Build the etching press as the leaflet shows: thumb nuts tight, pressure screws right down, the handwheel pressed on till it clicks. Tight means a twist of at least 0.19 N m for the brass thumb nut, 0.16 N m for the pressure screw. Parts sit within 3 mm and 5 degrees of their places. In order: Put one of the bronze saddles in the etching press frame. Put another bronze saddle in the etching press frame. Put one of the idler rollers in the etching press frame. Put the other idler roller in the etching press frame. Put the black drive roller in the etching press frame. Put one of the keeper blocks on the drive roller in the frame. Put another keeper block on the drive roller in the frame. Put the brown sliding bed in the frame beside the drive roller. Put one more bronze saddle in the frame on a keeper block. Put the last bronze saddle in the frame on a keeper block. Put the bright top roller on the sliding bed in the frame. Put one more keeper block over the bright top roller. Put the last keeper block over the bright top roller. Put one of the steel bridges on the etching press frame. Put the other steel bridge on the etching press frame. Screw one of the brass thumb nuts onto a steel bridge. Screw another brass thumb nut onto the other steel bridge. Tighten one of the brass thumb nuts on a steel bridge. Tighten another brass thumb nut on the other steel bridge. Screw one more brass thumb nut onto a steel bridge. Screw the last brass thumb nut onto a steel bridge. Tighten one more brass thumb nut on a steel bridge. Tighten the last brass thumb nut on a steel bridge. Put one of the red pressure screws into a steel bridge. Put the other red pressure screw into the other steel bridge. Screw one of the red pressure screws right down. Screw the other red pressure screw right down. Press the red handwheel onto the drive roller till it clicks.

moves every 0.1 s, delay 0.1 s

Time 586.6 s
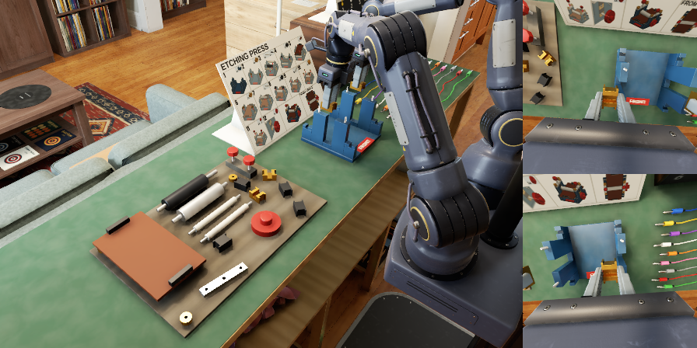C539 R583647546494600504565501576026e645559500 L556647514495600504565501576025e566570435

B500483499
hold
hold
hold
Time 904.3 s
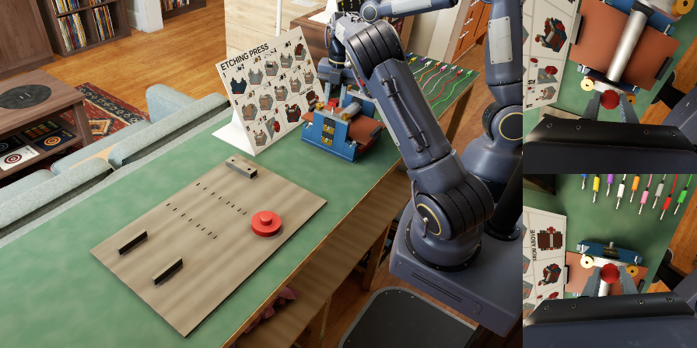C539 R584650548500600500582500443032e642561504 L557650516500600500582500443032e555578438

R501499499500557500500 L500499499500556500500
R501499499500558500500 L500499499500558500500
R501499499500557500500 L500499499500558500500
R501499499500557499500 L500499499500557500500
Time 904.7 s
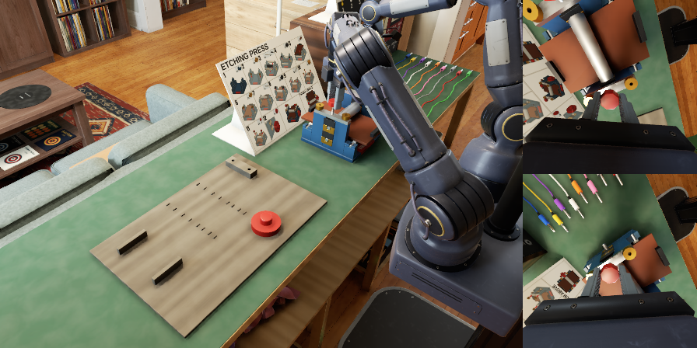C539 R584650548500600500512500401032e638561500 L557650515500600500512500401032e551581438

R501499499500553499500e491501493 L500499499500553500500
R501499499500533500500 L500499499500533500500
R501499499500512500500 L500499499500512500500
hold
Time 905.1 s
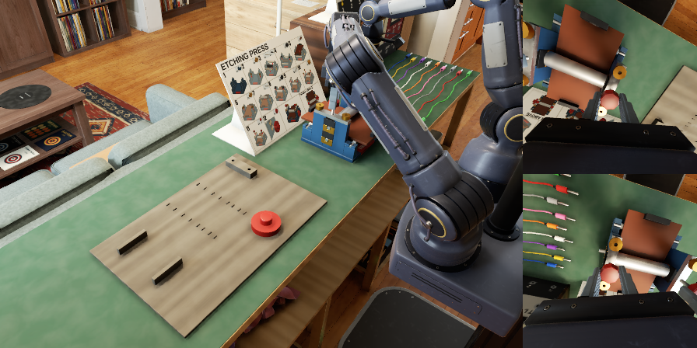C539 R584651548500600500463500407032e636561498 L557650515501600500462500408032e548583438

hold
R501499499500513500500 L500499499500511500500
R501499499500522500500e491501493 L500499499500520500500
R501499499500517500500 L500499499500516500500
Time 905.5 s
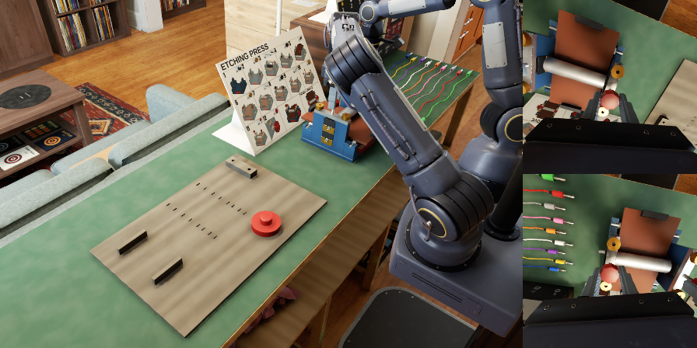C539 R584651548500600500450499414033e635561497 L557650515501600500448500414032e547584438

hold
R501499499500503500500
hold
R501499499500502500514 L500499499500499501514
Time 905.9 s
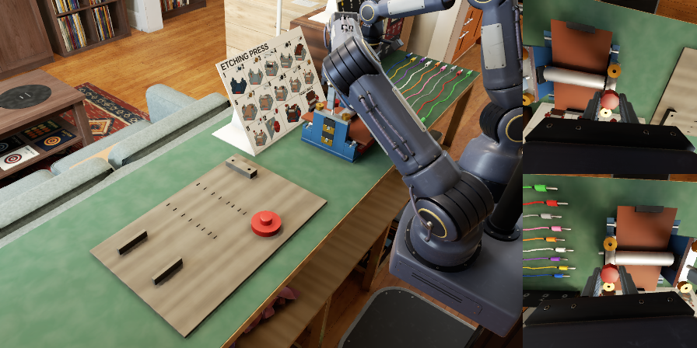C539 R584650548500600500445500416032e634561496 L557650515501600500443500418032e547584438

R501499499500502500508 L500499499500499501508
hold
hold
hold
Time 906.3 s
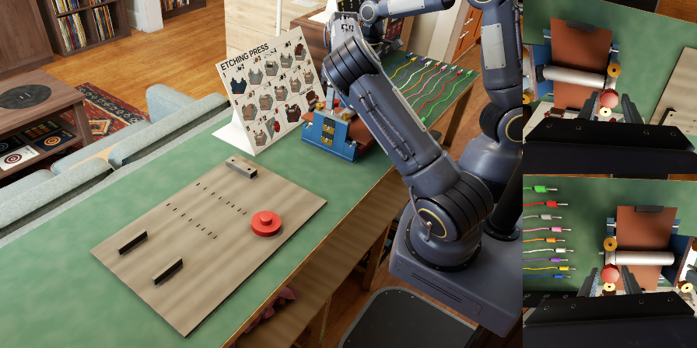C539 R584650548500600500444500417041e634561496 L557650516500600500444500417040e547584438

hold
R500499499500496500500 L501500498500497500500
R500499499500478500500 L501500498500479500500
R500499499500459500500 L501499499500459500500
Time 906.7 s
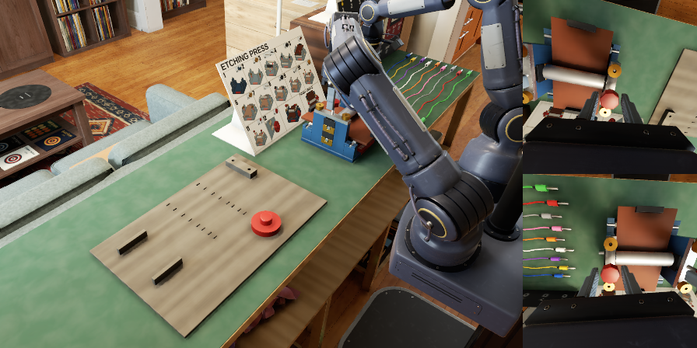C539 R584650548500600499456499410040e635561497 L557651515500600500455500411040e548583438

R501500499500450500500 L501499499500449500500
R501499499500452500500 L501499499500451500500e506495501
R501499499500470500500 L500499499500469500500
R500499499500488500500
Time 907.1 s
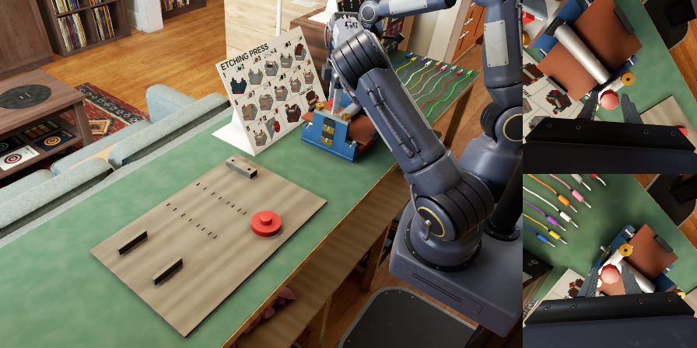C539 R584650548500600499517499402040e638561500 L557651515500600500518500402040e551581438

hold
R500499499500500500460 L501499499500500500460
hold
hold
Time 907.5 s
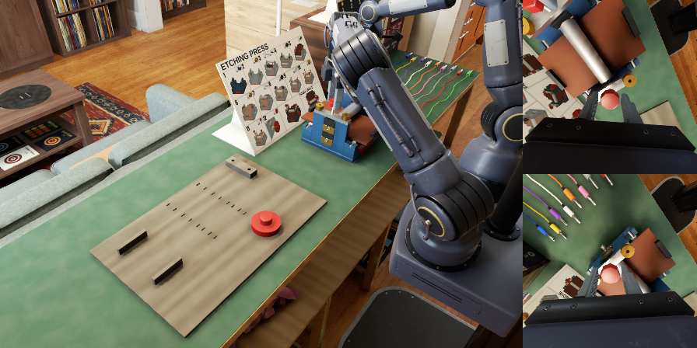C539 R584650548501600499519499402034e638561501 L557650516500600500519500402040e551581438

hold
hold
hold
L500500499500502500500
L500500499500512500500
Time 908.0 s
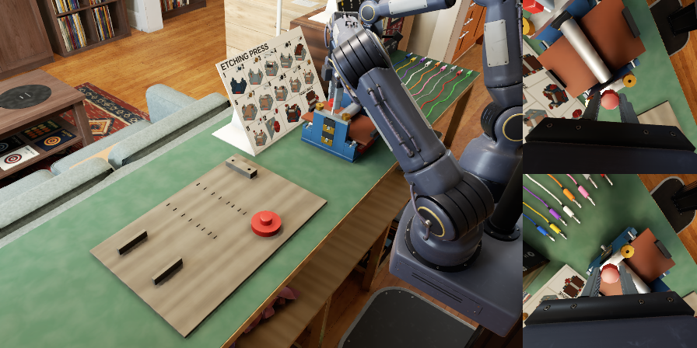C539 R584650548501600499519499402032e638561501 L557650515500600500519500402032e551581438

L500500499500521500500
L500500499500516500500
hold
L500500499500501500500
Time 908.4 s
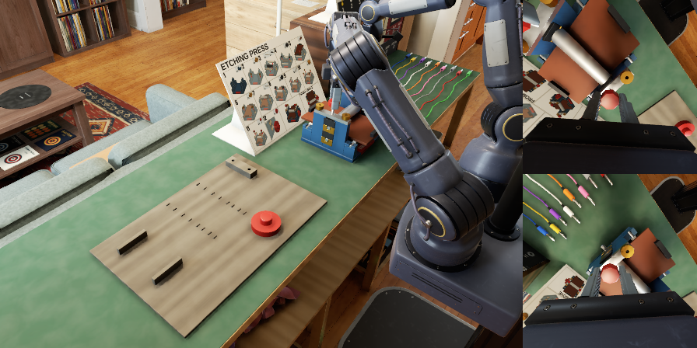C539 R584650548501600499519499402032e638561501 L557650515500600500499500400031e550582438

hold
L500500499500502500500
L500500499500512500500
L500500499500521500500
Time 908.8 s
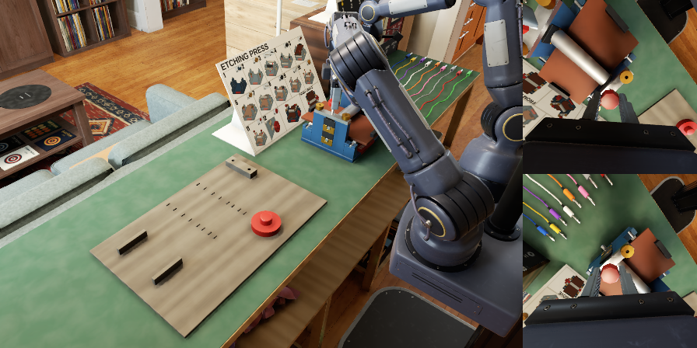C539 R584650548501600499519499402032e638561501 L557650515500600500491500400031e550582438

L500500499500516500500
hold
hold
L500499499500512500500
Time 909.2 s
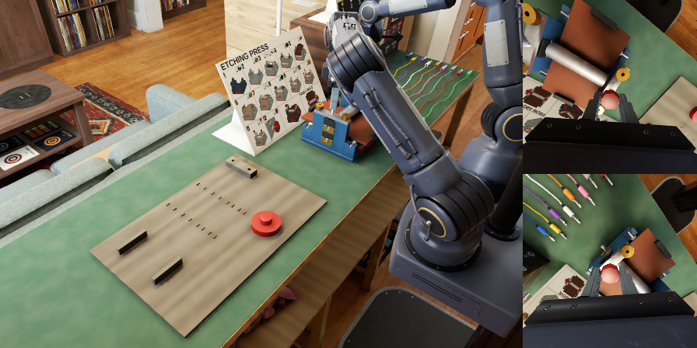C539 R584650548501600499519499402032e638561501 L557650515500600500478500402031e549583438

L500499499500522500500
L500499499500518500500
hold
hold
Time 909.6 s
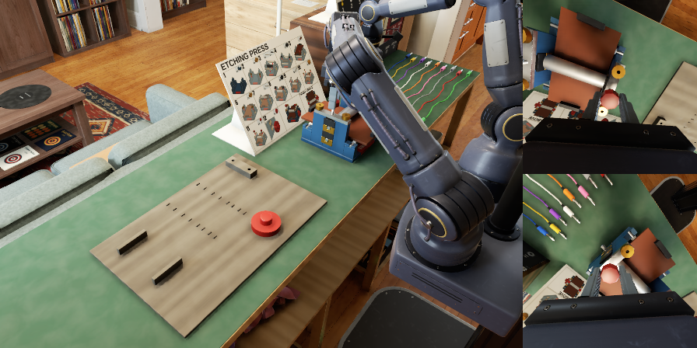C539 R584650548501600499519499402032e638561501 L557650515500600500458500409032e548584438

hold
L501499499500520500500
L501499498500536500500
L501500498500529500500
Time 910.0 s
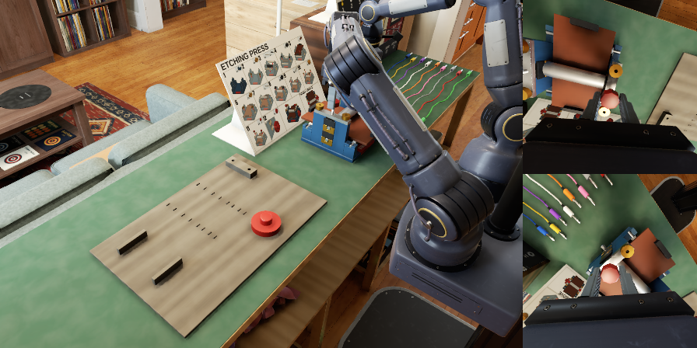C539 R584650548501600499519499402032e638561501 L557650516500600499437500423032e547585438

hold
L500500499500503500500
hold
R501499499501500500514 L500500499500501500514
R501499499501500500509 L500500499500501500509
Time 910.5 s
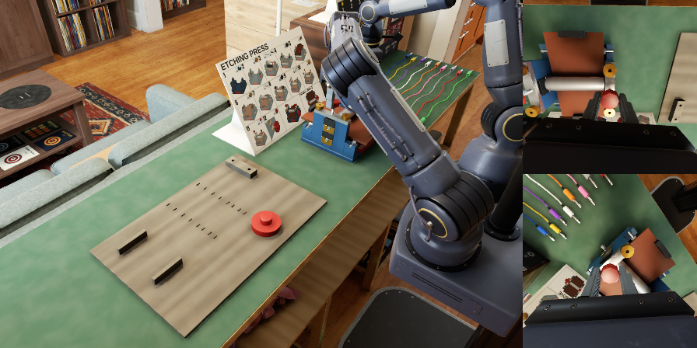C539 R584650548501600500519499402032e638561501 L557650515500600499430500429032e546585438

hold
hold
R500497499 L501497499
R500487499 L501486499
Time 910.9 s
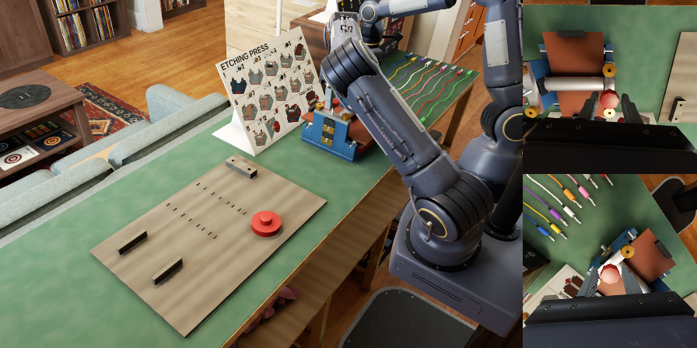C539 R584650548501600500519500402041e638561500 L557650515500600499429500429041e546585438

R501477499500498500503 L500473498
R506475501501489499500 L499460496501498500500
R510480505503479497500 L495456491500494500500
R514488508504471496500 L483467477500484500500e497488479
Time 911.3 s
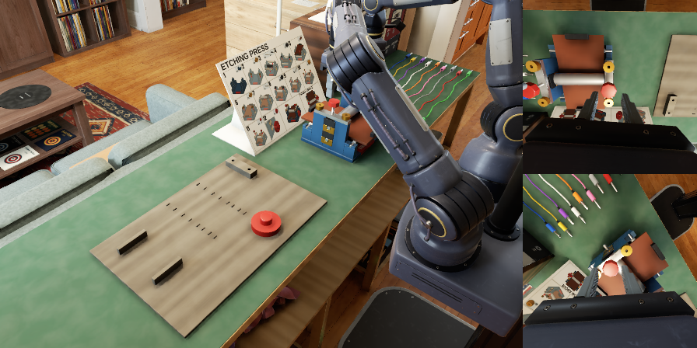C539 R586641550502600502535501406043e642559500 L556635514500600500432500427041e549581436

R515496509503467495500 L470485464500474500500
R516499508503465493500 L464496457500468500500
R516499509503464493500 L464498456500467500500
R517499510502464492500 L464499455500467500500
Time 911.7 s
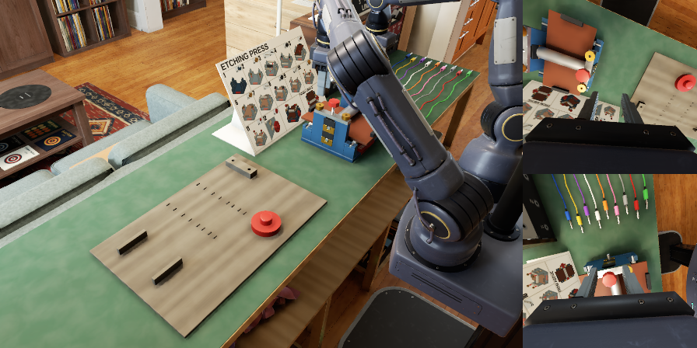C539 R592640554508599509576500435044e646559501 L542632498500600500469500405041e546574419

R517499509501464491500 L464499455500467500500
R516499509501465491500 L465500457499467500500
R516499509501464491500 L464500456499466500500
R512499505500465490500 L467499459500466500500
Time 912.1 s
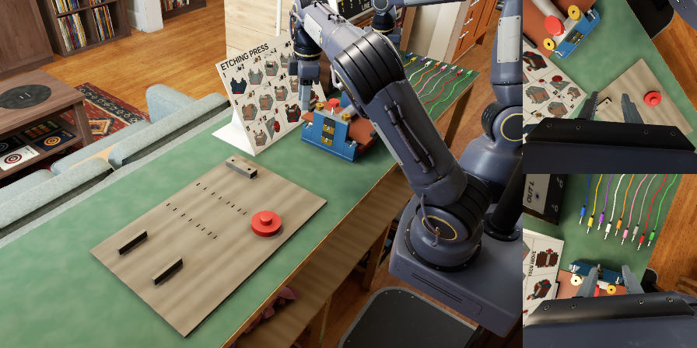C539 R599640558514598517598489482044e650559502 L527632479500600500518500402041e547569403

R508499500499465489500 L469499462500463500500
R501499491499466488500 L478499473500462500500
R495499484498466487500 L487499483500461500500
R489499478498466487500 L494499491499461500500
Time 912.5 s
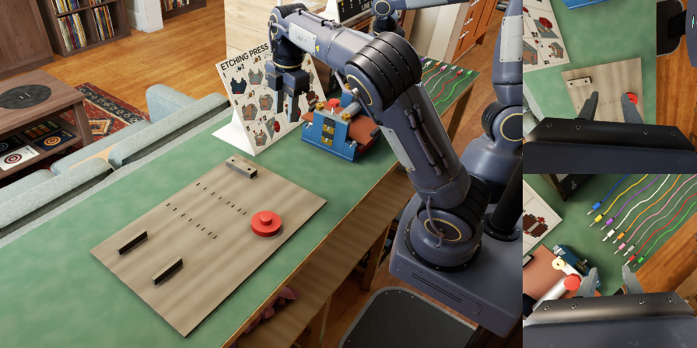C539 R600640555521595524590472532044e650558501 L516632467500600501568500426041e550567396

R486499473497466487500 L498499496499460500500
R484498471496467486500 L500499499500461500500
R484499470496467485500 L501499499500461501500
R483499470496467484500 L501500499500460500500
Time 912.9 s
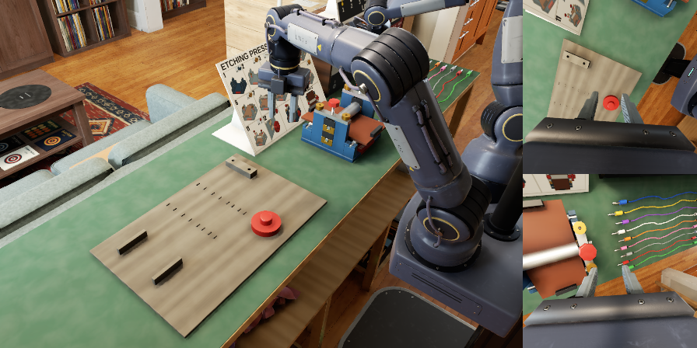C539 R593640544526591531556459572044e646558499 L516632466500600500597500477041e552565397

R484499472495469484500 L500500498500461500500
R483499471494468484500 L500499498500460500500
R484499471494469484500 L500499499500460500500e501499501
R484498470493469483500 L500499499500460500500
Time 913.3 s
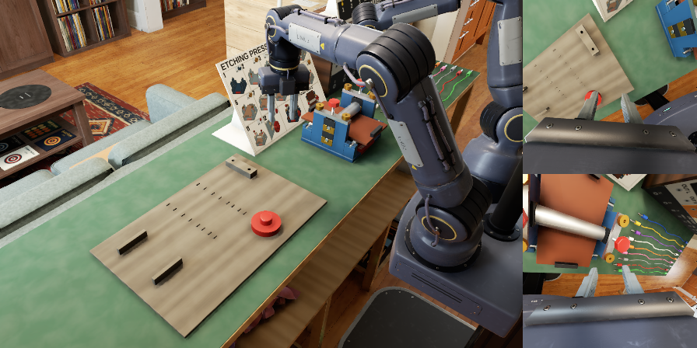C539 R586639531531587538506458591044e639559497 L515632466500600500594500534041e554564398

R483498470493469481500 L500499499500461500500
R484499472493471481500 L501499499500468500500
R484499471492471481500 L501499499500475500500
R484499471491471480500 L501500499500486500500
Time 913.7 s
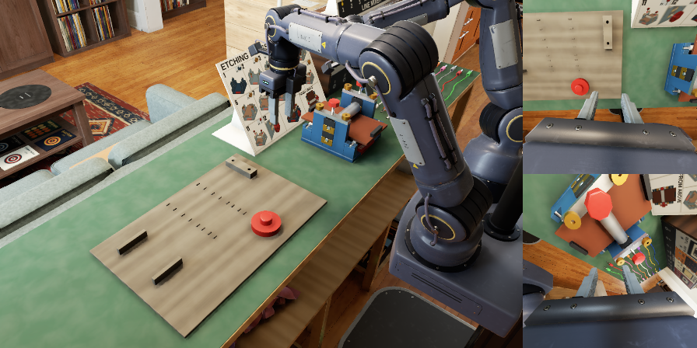C539 R578639519537582544456474586044e629562494 L515632465500600500567500574041e555563398

R484499472491472480500
R487499476493476483500
R491499482494482487500
R496499490497491493500
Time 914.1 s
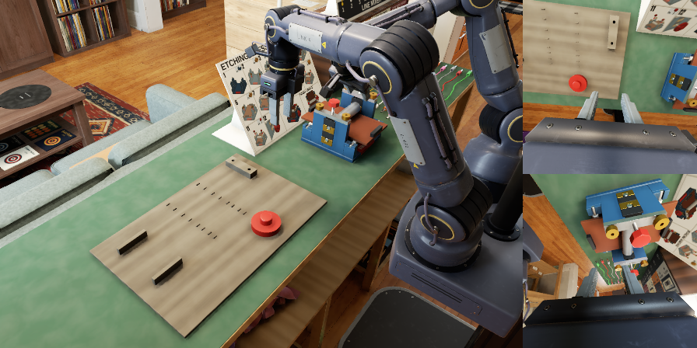C539 R572639509541577549425498566044e621565491 L515632465500600500564500577041e555563398

hold
R502500500500500500500
hold
L501499500
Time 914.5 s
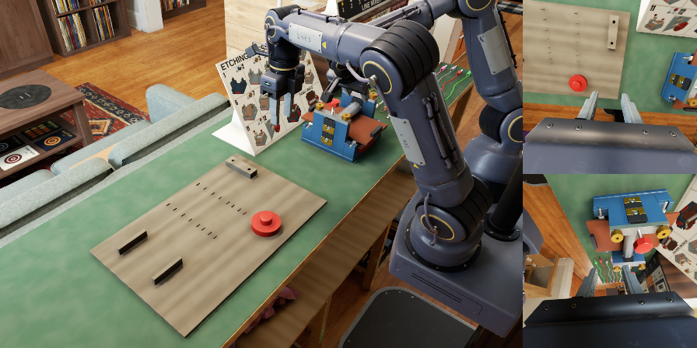C539 R572639508541577549423500564044e620566491 L515632465500600500564500577041e555563398

hold
R502499501
R502500501
R502500501
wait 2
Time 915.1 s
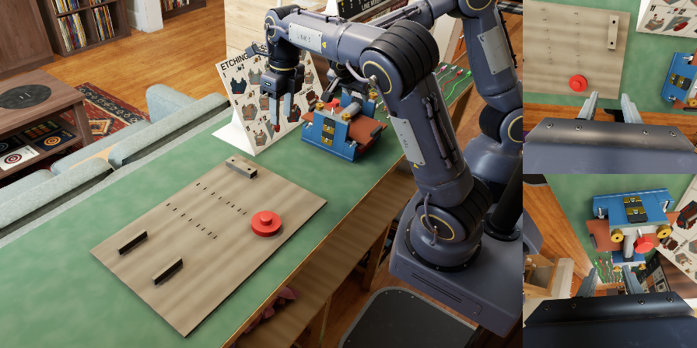C539 R572639508541577549423500564044e620566491 L515632465500600500564500577041e555563398

hold
B500502500
B500509500
B500519500
B500529500
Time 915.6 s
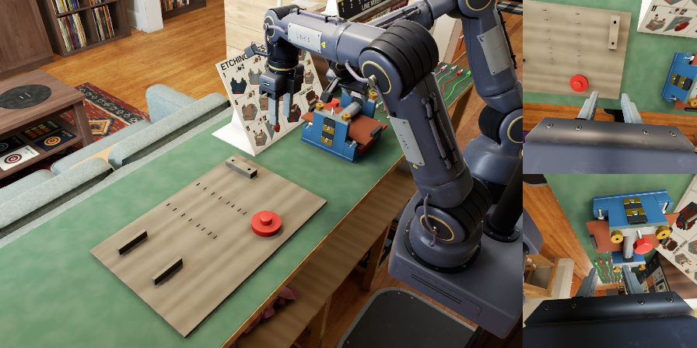C539 R570639506541577549423500564044e618566488 L513632463500600500564500577041e552563396

B500539500
B500548500
B500554501
B500559501
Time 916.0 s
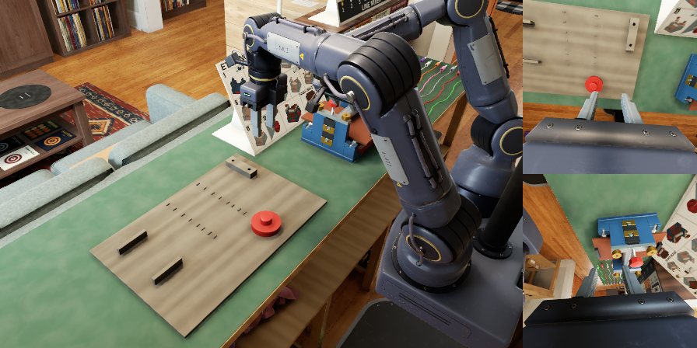C539 R557639491541577549423500564044e605566473 L500632448500600500564500577041e540563381

B500564500
B500569500
B500570501
B500570501
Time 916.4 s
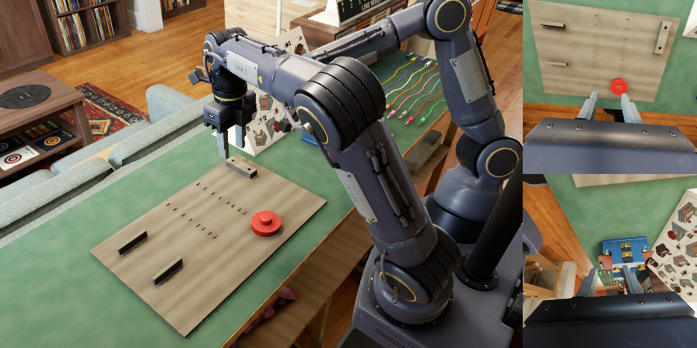C539 R539639469541577549423500564044e587566452 L482632426500600500564500577041e522563359

B500568501
B500564501
B500560500
B500552500
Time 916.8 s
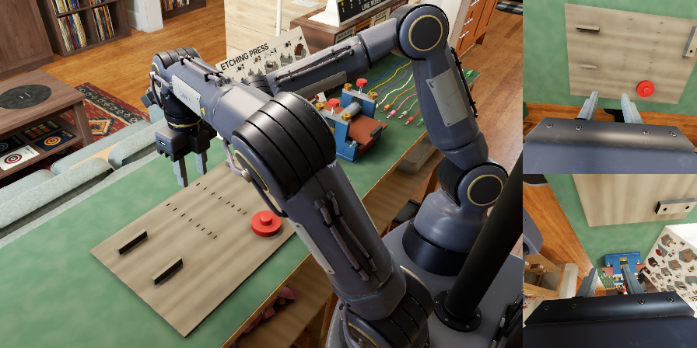C539 R520639447541576550423500564044e569566430 L463632404500600500564499577041e504563337

B500544500
B500536501
B500527500
B500517500
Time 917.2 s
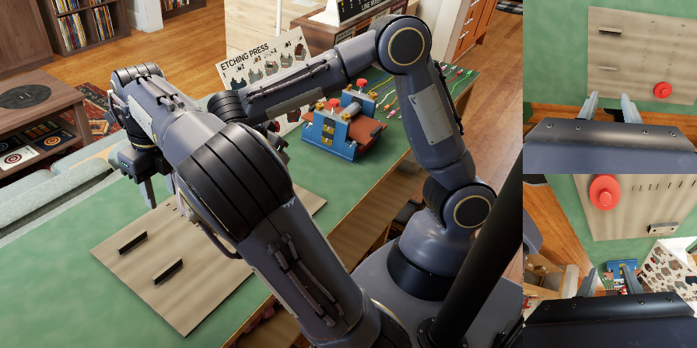C539 R510639435541576550423500564044e559566418 L453632391500600500564499577041e494563325

B500507500
hold
hold
hold
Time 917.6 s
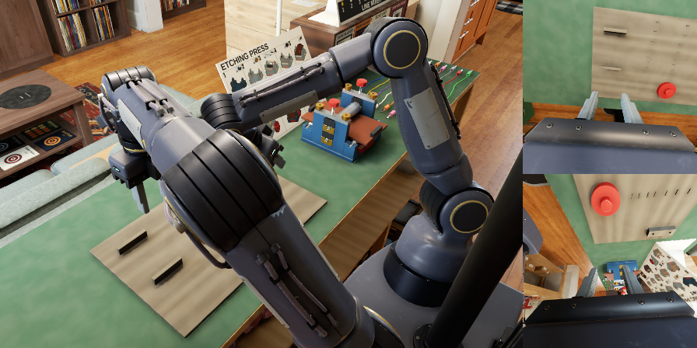C539 R509639434541577550423500564044e557566416 L452632390500600500564500577041e492563323

hold
R501511499
R500525499
R499537498
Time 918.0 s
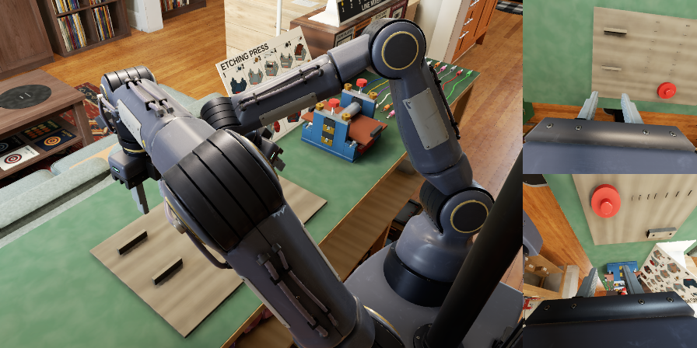C539 R509644433541576550423500564044e555567416 L452632390500600500564500577041e492563323

R498544497
R498547497
R498546497 L502499500
R499537497
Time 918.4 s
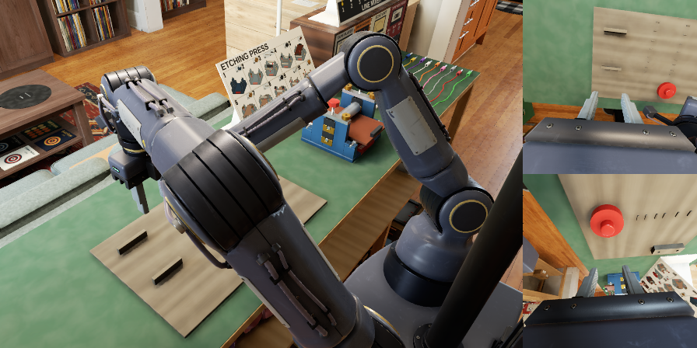C539 R507663432541576550423500564044e546574416 L452632390500600500564500577041e493563323

R500527498
R500514499
hold
R501500500500501500500
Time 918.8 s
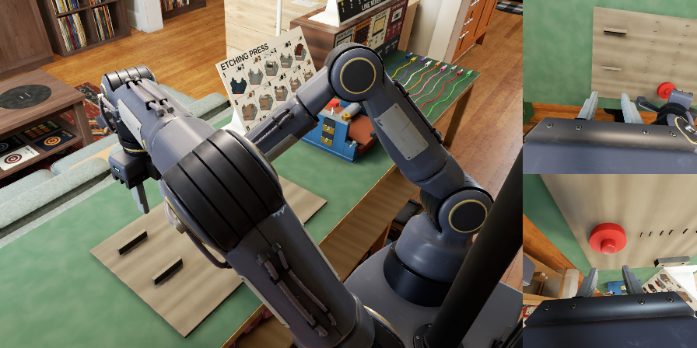C539 R507671431541576550423500564044e542577416 L452632390500600500564500577041e493563323

hold
hold
R501509499
R501519499
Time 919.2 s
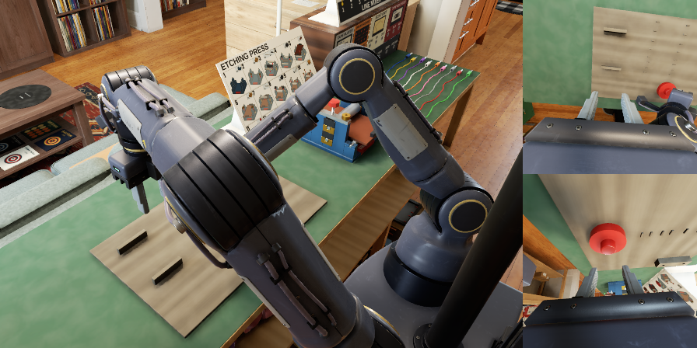C539 R507672431542576549424500565044e542578416 L452632390500600500564500577041e493563323

R501522500
R501519500
R501517500
R502514500
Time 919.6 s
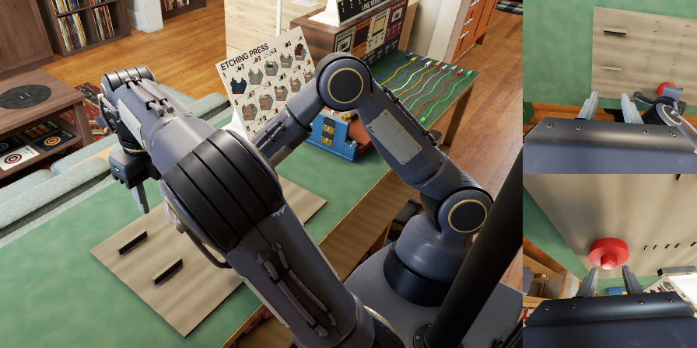C539 R507681431542576549424500565044e537582416 L452632390500600500564500577041e493563323

R501508500
hold
hold
R501499500500500501460
R502499500500500501460
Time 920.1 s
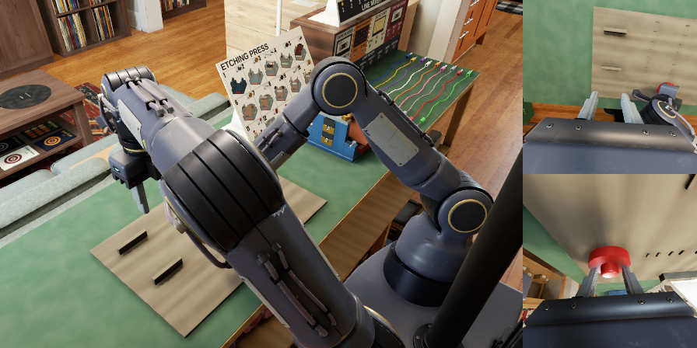C539 R507683431542576549424500565044e536583416 L452632390500600500564500577041e493563323

R502499500500500500460
hold
R501500500500500500460
hold
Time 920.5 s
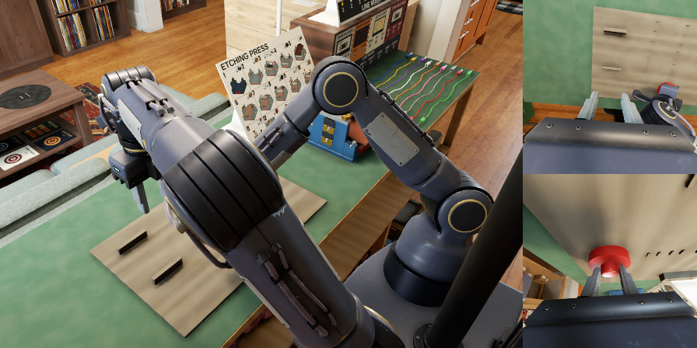C539 R507683431542576549424500565031e536583416 L452632390500600500564500577041e493563323

hold
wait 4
R501488500
R501474500
R501461500
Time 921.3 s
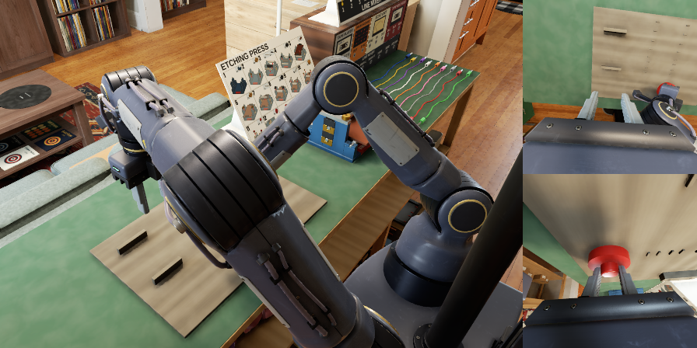C539 R507680431542576549424500565031e539580416 L452632390500600500564500577041e493563323

R501455500
R501450500499500500500
R501447500498500501500
R499451502495500505500
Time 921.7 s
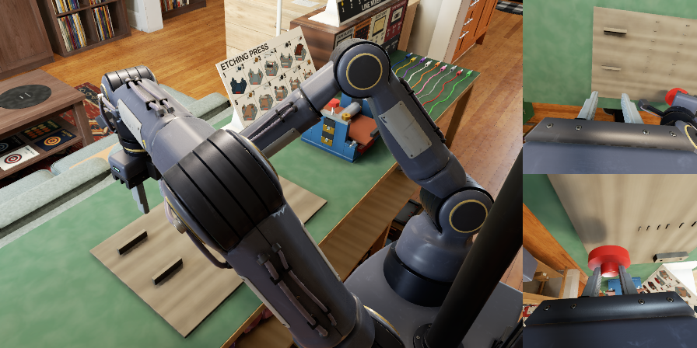C539 R507660431541577548423500564031e549571416 L452632390500600500564500577041e493563323

R498461503491500508500
R497476504488500510500
R497489504486500511500
R497495504486500511500
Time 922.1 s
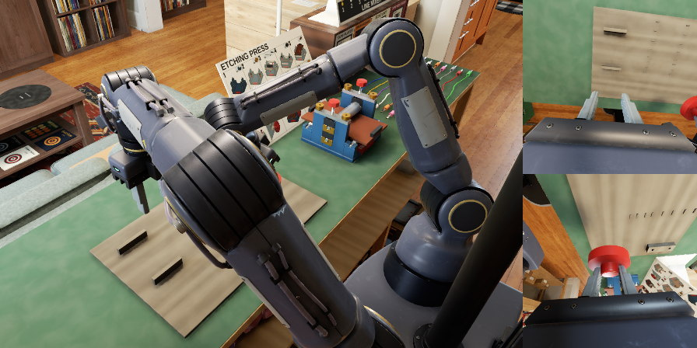C539 R505647433531588537423500564031e561565422 L452632390500600500564500577041e493563323

R496495504486500512500
R496496503486500512500
R496496503486500512500
R496496504486500512500
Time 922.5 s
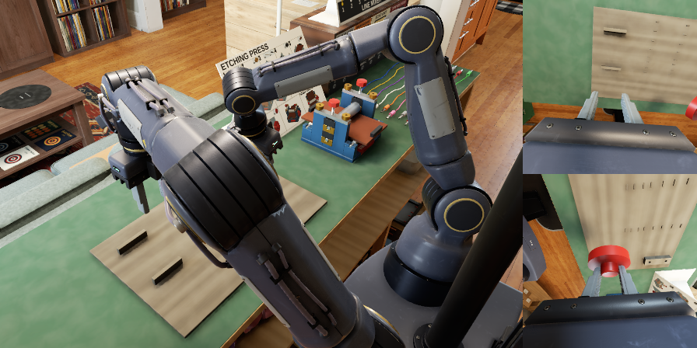C539 R503645434515597517423501564031e571563428 L452632390500600500564500577041e493563323

R496495504486500512500
R496494503486500512500
R496494503486500512500
R496494503486500511500
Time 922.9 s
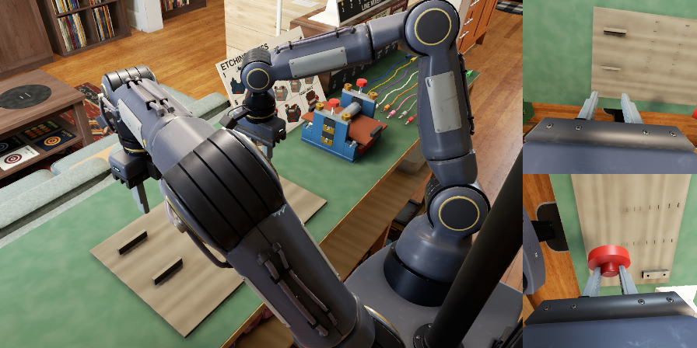C539 R501643436497600496423500564031e579563434 L452632390500600500564500577041e493563323

R496493503486500511500
R496493503486500512500
R497493503486500512500
R496493503486500512500
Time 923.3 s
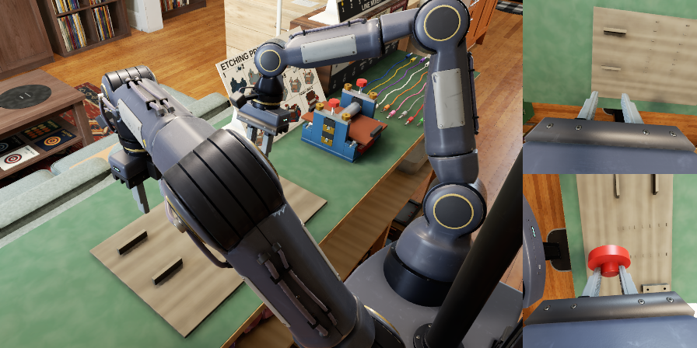C539 R499641437481595475423501564031e586564438 L452632390500600500564500577041e493563323

R496492504486500512500
R496492504486500512500
R497491504486500512500
R496492504486500512500
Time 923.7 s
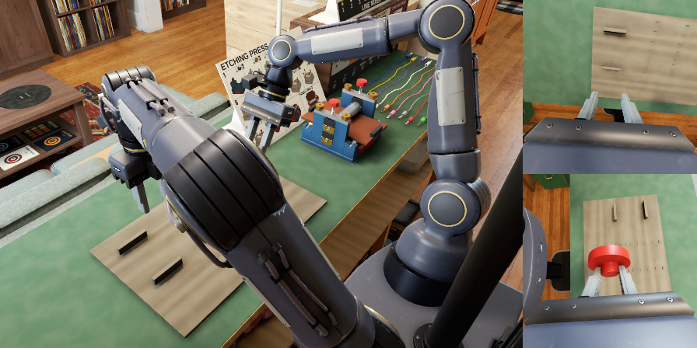C539 R497638439465583457423501564031e590567443 L452632390500600500564500577041e493563323

R496492504486500512500
R497492503488501510500
R499493502491501508500
R500496500
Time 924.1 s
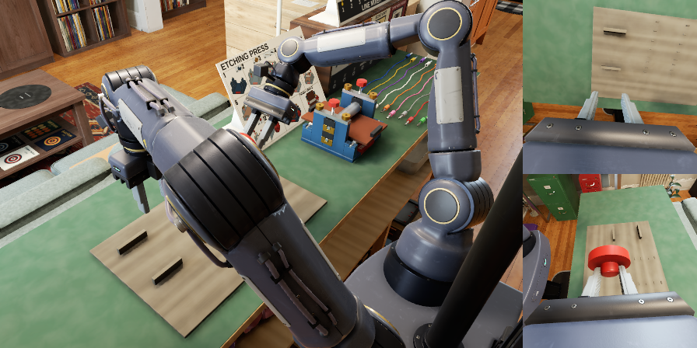C539 R495634441453567443423500564031e593570448 L452632390500600500564500577041e493563323

hold
hold
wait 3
R500499499
R500499498
